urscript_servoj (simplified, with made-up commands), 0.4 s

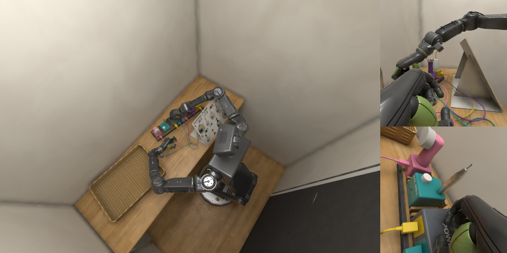R joints 102 35 -124 86 76 -24 31, 612 -139 79, 12 2 -99, 83 55 11, 9, tips 18 30 107, 18 64 108, 6 44 74, -10 40 66, -22 39 60. L joints 87 37 -116 76 6 62 106, 443 52 126, -53 -59 -61, -35 81 -47, 9, tips 17 -30 106, 17 -65 108, 7 -43 74, -10 -40 66, -22 -39 60. Torso joints 444. Base. Camera -13 377 1449, 30 -34 -89, -84 -54 -7
right: servoj([1.7785, 0.6110, -2.1620, 1.5050, 1.3239, -0.4175, 0.5492])
right: rq_move(230)
right: set_thumb([0.018, 0.030, 0.107])
right: set_index([0.018, 0.064, 0.108])
right: set_middle([0.006, 0.044, 0.074])
right: set_ring([-0.010, 0.040, 0.066])
right: set_little([-0.022, 0.039, 0.060])
left: servoj([1.5216, 0.6501, -2.0236, 1.3336, 0.0970, 1.0780, 1.8433])
left: rq_move(231)
left: set_thumb([0.017, -0.030, 0.106])
left: set_index([0.017, -0.065, 0.108])
left: set_middle([0.007, -0.043, 0.074])
left: set_ring([-0.010, -0.040, 0.066])
left: set_little([-0.022, -0.039, 0.060])
set_torso([0.444])
set_base([0.000, 0.000, 0.0000])

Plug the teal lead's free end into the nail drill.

right: servoj([1.7789, 0.6113, -2.1619, 1.5061, 1.3223, -0.4177, 0.5508])
right: set_thumb([0.017, 0.030, 0.107])
right: set_index([0.017, 0.064, 0.108])
right: set_ring([-0.010, 0.040, 0.065])
right: set_little([-0.021, 0.039, 0.060])
left: servoj([1.5203, 0.5197, -2.0095, 1.1269, -0.0233, 1.3562, 1.7183])
left: set_index([0.017, -0.064, 0.108])
left: set_little([-0.021, -0.039, 0.060])
